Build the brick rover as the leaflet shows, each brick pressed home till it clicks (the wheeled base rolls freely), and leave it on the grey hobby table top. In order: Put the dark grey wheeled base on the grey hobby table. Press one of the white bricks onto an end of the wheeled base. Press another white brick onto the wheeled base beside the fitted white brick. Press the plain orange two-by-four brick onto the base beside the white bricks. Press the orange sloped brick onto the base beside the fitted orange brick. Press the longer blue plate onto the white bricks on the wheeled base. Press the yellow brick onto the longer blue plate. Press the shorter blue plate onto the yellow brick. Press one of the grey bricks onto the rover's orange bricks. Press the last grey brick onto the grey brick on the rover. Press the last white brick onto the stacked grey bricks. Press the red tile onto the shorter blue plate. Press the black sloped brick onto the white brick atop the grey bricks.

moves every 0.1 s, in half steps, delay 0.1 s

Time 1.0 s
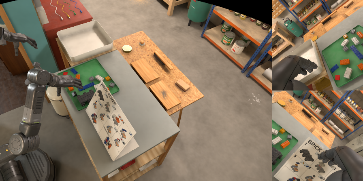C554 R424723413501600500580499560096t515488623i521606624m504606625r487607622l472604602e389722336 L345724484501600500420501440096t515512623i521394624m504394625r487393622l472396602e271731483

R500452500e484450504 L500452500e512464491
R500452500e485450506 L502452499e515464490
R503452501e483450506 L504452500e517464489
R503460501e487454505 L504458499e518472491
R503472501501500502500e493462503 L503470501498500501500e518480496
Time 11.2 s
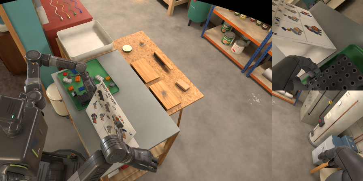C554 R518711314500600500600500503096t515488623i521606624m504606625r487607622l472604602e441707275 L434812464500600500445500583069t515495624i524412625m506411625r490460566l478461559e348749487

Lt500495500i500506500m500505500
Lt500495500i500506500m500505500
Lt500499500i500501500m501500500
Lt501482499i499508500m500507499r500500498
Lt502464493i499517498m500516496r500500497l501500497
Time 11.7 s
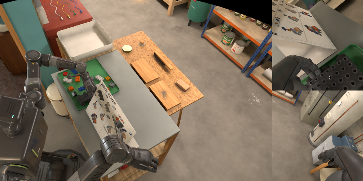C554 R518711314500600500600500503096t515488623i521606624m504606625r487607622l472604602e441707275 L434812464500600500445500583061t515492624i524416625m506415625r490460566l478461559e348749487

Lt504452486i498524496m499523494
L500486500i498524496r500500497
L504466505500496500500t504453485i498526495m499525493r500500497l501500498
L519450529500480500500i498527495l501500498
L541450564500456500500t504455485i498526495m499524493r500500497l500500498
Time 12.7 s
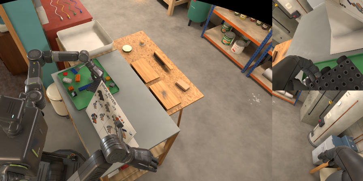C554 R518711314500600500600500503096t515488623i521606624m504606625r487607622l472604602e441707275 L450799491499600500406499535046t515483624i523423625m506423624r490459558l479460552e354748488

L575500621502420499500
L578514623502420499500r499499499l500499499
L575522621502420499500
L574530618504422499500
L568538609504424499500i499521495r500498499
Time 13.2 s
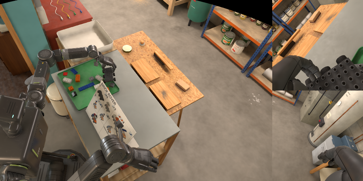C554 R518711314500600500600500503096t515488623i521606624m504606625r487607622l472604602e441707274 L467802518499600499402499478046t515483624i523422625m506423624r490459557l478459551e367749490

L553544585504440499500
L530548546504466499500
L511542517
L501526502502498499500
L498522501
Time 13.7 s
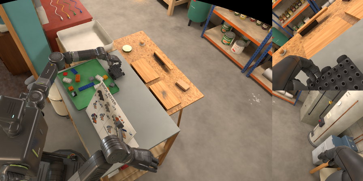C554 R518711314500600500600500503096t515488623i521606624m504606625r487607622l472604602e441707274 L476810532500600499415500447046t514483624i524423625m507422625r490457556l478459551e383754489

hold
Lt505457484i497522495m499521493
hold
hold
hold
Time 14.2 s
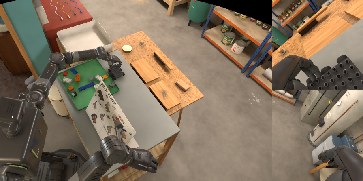C554 R518711314500600500600500503096t515488623i521606624m504606625r487607622l472604602e441707275 L476810532499600499415499447046t513483624i523422625m506422625r490457556l478459551e384754489

hold
L497514499502500499500
L499508498500500500500
L503506501498500505500
L505506502493500511500e532498494
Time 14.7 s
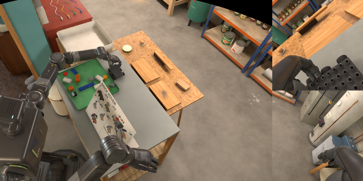C554 R518711314500600500600500503096t515488623i521606624m504606625r487607622l472604602e441707275 L476810532498600497416497446046t513483624i523422625m506422625r490457556l478459551e385754489

L508506504491500516500
L509504501491502516500
hold
hold
hold
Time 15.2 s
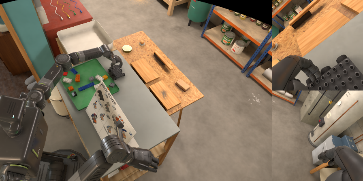C554 R518711314500600500600500503096t515488623i521606624m504606625r487607622l472604602e441707275 L477812532487599491416484447046t513483624i523422625m506422625r490457556l478459551e395755487

hold
hold
hold
hold
hold
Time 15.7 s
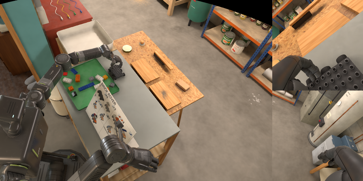C554 R518711314500600500600500503096t515488623i521606624m504606625r487607622l472604602e441707274 L477812532488599491416485447046t514483624i523422625m506422625r490457556l478459551e394755487

hold
Lt504466491i499517497m499515496
Lt501488498i500506499m500505499
L497494499t500501500i500499500m500499500
L497494499t500501500i500498500
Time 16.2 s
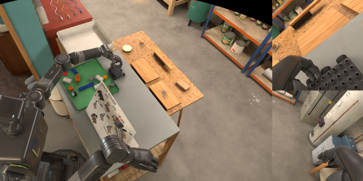C554 R518711314500600500600500503096t515488623i521606624m504606625r487607622l472604602e441707274 L477811532488599491416485447047t514484624i524422625m506422625r490457556l478459551e394755487

L497494499500500500500t500502500i500498500m500498500
L497490497t500502500i500498500m500498500
L495472491t500506499i500495500m500494500r500501501l500501501
L489458481t501511499i500489500m500489500r500501502l501502503
L469462456503502497500t501514500i500485500m500485500r500502506l501502505
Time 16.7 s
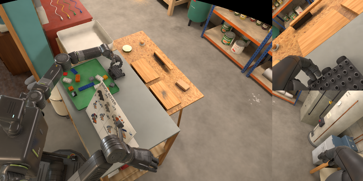C554 R518711314500600500600500503096t515488623i521606624m504606625r487607622l472604602e441707274 L477809532487599491416485448056t514488624i523417625m506417625r490458556l478459551e394754487

L447480428504504494500r500501504l500501503
L431496406505504492500t501505501i500496500m500495500r500501507l500500502
L425504396505504490500i500501500m500501500l500500502
L426508393503504490500i500503500
L426510393504506492500i500502500m500502500
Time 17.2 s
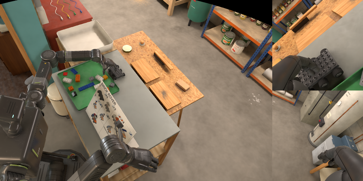C554 R518711314500600500600500503096t515488623i521606624m504606625r487607622l472604602e441707274 L464806514493600496414492449079t515500625i524406625m506406625r490459565l478461556e372751490

L426512393504506492500l500500502e410490487
L430510398504504492500e419490483
L443508415502504493500e434492484
L455506436503504497500l501500501
L473504461501502497500
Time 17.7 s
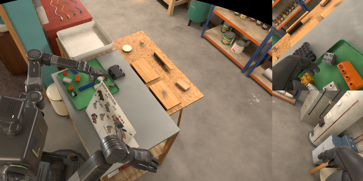C554 R518711314500600500600500503096t515488623i521606624m504606625r487607622l472604602e441707275 L448809491500600500412500452078t515500625i523407625m506407625r490459565l478461559e349747487

L489506483
hold
hold
hold
L499498498
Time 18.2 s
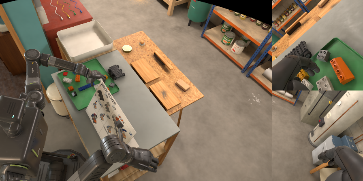C554 R518711314500600500600500503096t515488623i521606624m504606625r487607622l472604602e441707275 L446810489500600500412500453078t515500625i523407625m506407625r490459566l479461559e348747486

hold
L497506499
L497520499
L497532499
L499532496
L499522498
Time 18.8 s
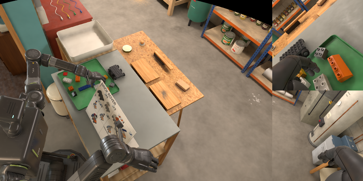C554 R518711314500600500600500503096t515488623i521606624m504606625r487607622l472604602e441707275 L446815489500600500412500453078t515500625i523407625m506407625r490459566l479461559e349747487

hold
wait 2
Lt500499500i500503500m500503500
Lt500496500i500506500m500505500
Lm500505500
Lt500496500i500506500m500505500
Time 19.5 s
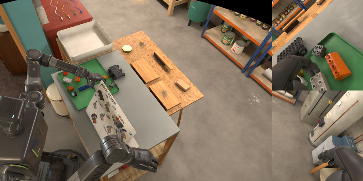C554 R518711314500600500600500503096t515488623i521606624m504606625r487607622l472604602e441707275 L446816489500600500412500453072t515498625i523411625m506410625r490459566l479461559e349747487

Lt500496500i500506500m500505500
Lt500496500i500505500m500505500
Lt500496500i500505500m500505500
Lt500501500i500501500m500505500
Lm500501500
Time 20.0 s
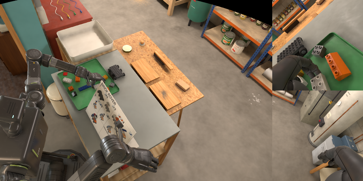C554 R518711314500600500600500503096t515488623i521606624m504606625r487607622l472604602e441707275 L446816489500600500412500453062t515494625i524418625m506417625r490459566l479461559e349747487

Lt500484499i500507500m500506499r500500499
Lt502464495i499516498m500513497r500500497l500500498
Lt504451487i498524496m499521494
L499496498i498524495m499522493r500500497l501500497
L501480502t504452486i498527494m499525493r500500497
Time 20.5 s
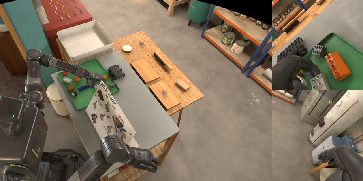C554 R518711314500600500600500503096t515488623i521606624m504606625r487607622l472604602e441707275 L446816489500600500412500453057t515491625i524419625m506418625r490459563l479461557e349747487

L505460509t504453486l501499498
L522452541r500500497l500500498
L541458575500496500500
L558468604r500499497l500500498
L564474615500494500500
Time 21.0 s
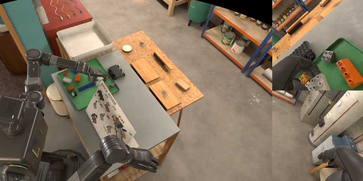C554 R518711314500600500600500503096t515488623i521606624m504606625r487607622l472604602e441707275 L451809498500600499413500451057t515491625i524419625m506419625r490460559l479461554e354747488

L566476620502494499500
L565478617r500499498l500499498
L562478614502496499500
L558480604502496499500
L544486584502496499500r499499499l500499499
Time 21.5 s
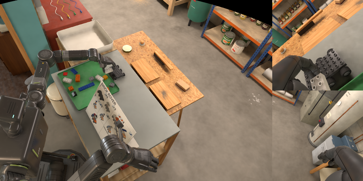C554 R518711314500600500600500503096t515488623i521606624m504606625r487607622l472604602e441707275 L465804523500600499414499449057t515491625i524419625m506419625r490458557l479459552e369750490

L532494558
L516498532
L507498512502498499500
hold
hold
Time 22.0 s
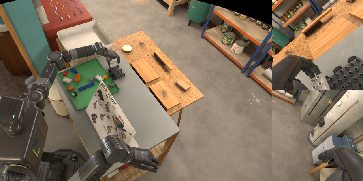C554 R518711314500600500600500503096t515488623i521606624m504606625r487607622l472604602e441707274 L473803537500600499415499447057t515491625i524419625m506419625r490457556l478458551e382753490

L497498497502500499500
hold
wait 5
L497496497
hold
hold
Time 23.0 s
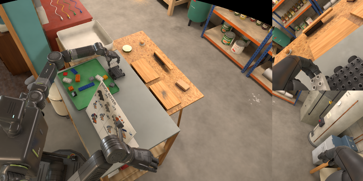C554 R518711314500600500600500503096t515488623i521606624m504606625r487607622l472604602e441707275 L473804536500600500415500447057t515491625i524419625m506419625r490457556l478458551e381753490

hold
L498508501499498498500
L499518503497494499500
L498522501
L499516498
L499508498
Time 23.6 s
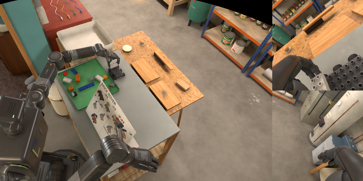C554 R518711314500600500600500503096t515488623i521606624m504606625r487607622l472604602e441707275 L473807537500600499417500444057t515491625i524419625m506419625r490457556l478458551e382753490

hold
L497502499
hold
L499502496
hold
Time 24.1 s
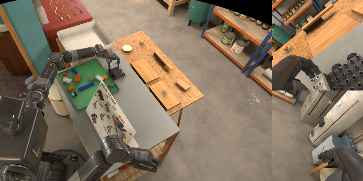C554 R518711314500600500600500503096t515488623i521606624m504606625r487607622l472604602e441707275 L473808537501600499417500445057t515491625i524419625m506419625r490457556l478458551e382754490

hold
hold
hold
hold
L497504499
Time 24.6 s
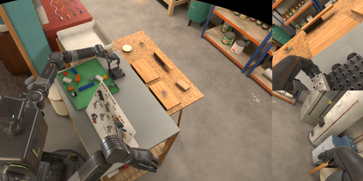C554 R518711314500600500600500503096t515488623i521606624m504606625r487607622l472604602e441707275 L473809537501600499417500445057t515491625i524419625m506419625r490457556l478458551e382754490

L497512499
L497520499
L497528499
L497534499
L496540500
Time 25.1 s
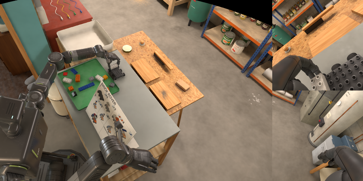C554 R517711314500600500600500503096t515488623i521606624m504606625r487607622l472604602e441707275 L473810537502600499417501444057t515491624i524420625m506419625r490457556l478458551e383754490

L496534500
hold
L494522502
L494512502
L494506502
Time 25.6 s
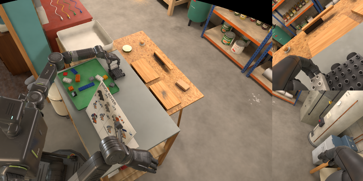C554 R518711314500600500600500503096t515488623i521606624m504606625r487607622l472604602e441707275 L473810537502600499417501444057t515492624i524420625m506420624r490457556l478458551e383754490

L496498500
Lt504451486i498525495m500523494
hold
hold
hold
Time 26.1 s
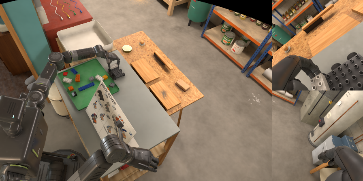C554 R518711314500600500600500503096t515488623i521606624m504606625r487607622l472604602e441707275 L473810537501600499417501444057t515492624i524420625m507419625r490457556l478458551e382754490

hold
hold
hold
L497498497t502474497i499513499m499512498
L497496497t500501500i500501500m500501500
Li500499500m500499500
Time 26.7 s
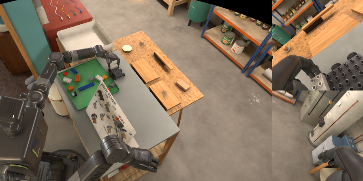C554 R518711314500600500600500503096t515488623i521606624m504606625r487607622l472604602e441707275 L473810537501600499417501445059t516493625i524419625m507419625r490457556l478458551e382754490

L497494497t500501500i500498500m500498500
Lt500501500i500498500m500498500
L499486496t500502500i500498500m500498500
L497466497t500506499i500492500m500492500r500500503l500501503
L493446492500504500500t500507499i499489500m500489500r500501504
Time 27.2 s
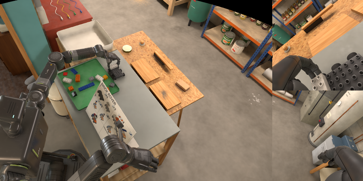C554 R518711314500600500600500503096t515488623i521606624m504606625r487607622l472604602e441707275 L473808537500600499417500445067t515497624i525415625m507415625r490457556l478459551e382754490

L475450473500526500500t500504500i499492500m499492500r500502507l501502506
L457470452500552500500m499497500
L441494439502570499500t500499500r500499504l500500503
L438508436499576498500t500498500r500500502l500500502
L438516436500576500500r500500502
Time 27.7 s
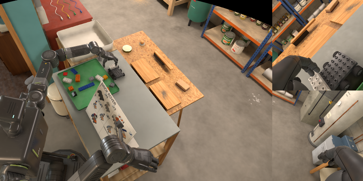C554 R518711314500600500600500503096t515488623i521606624m504606625r487607622l472604602e441707275 L463802527500600500402500480078t515500624i524407625m506407625r490458564l478460558e370750490

L438518436500578500500r500501502
L439520435500578500500l501500501
L440520437500576500500
L445518439500570500500
L451516448500562500500l500500501
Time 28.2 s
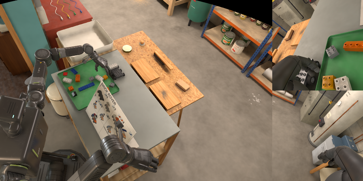C554 R518711314500600500600500503096t515488623i521606624m504606625r487607622l472604602e441707275 L450807513500600501408500540078t515499624i524407625m506407625r490459566l479461559e361748489

L468512465498540501500
L486508484498518501500
hold
hold
hold
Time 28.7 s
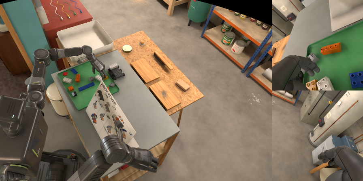C554 R518711314500600500600500503096t515488623i521606624m504606625r487607622l472604602e441707275 L446809509500600500417500556078t515499624i524407625m506407625r490459566l478461560e361748489

hold
L497516497
L496534495
L496540495
L499528496
L499514498
